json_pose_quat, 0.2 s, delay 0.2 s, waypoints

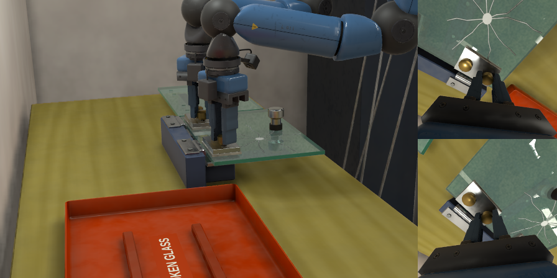R 457 -67 92, 0 0 -100, -86 51 0, 25. L 456 123 92, 0 0 -100, -41 91 0, 25. Base. Camera 739 1279 454, -21 -93 -30, -97 22 -3
{"right": {"position": [0.457, -0.067, 0.092], "rotation": [0.001, -0.496, 0.868, 0.000], "gripper": 0.025}, "left": {"position": [0.456, 0.123, 0.092], "rotation": [0.000, -0.208, 0.978, -0.001], "gripper": 0.025}, "base": [0.000, 0.000, 0.000]}

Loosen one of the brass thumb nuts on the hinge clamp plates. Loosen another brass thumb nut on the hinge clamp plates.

{"right": {"position": [0.455, -0.068, 0.091], "rotation": [0.000, -0.823, 0.569, 0.001], "gripper": 0.013}, "left": {"position": [0.455, 0.122, 0.091], "rotation": [0.000, -0.608, 0.794, -0.001], "gripper": 0.013}}
